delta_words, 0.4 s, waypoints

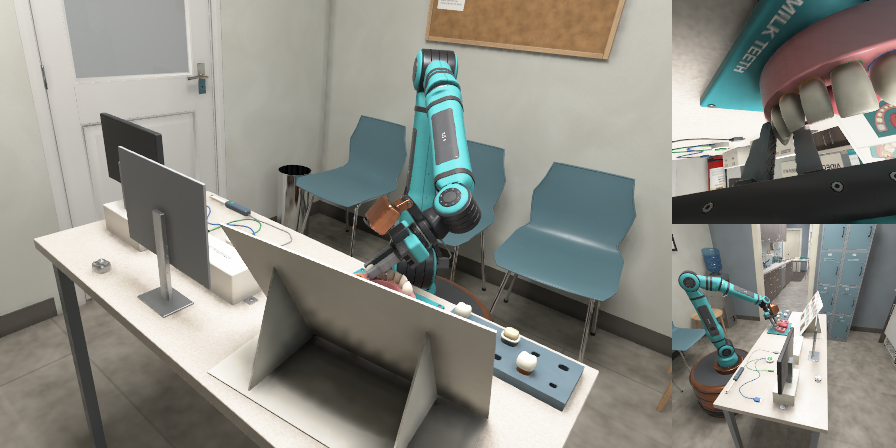R 113 511 881, -76 64 -11, 15 0 -99, 18. Base. Camera 569, 3 42 91, 100 -7 0

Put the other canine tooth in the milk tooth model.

R right 1 down 2 near 1 open 11 B500500500
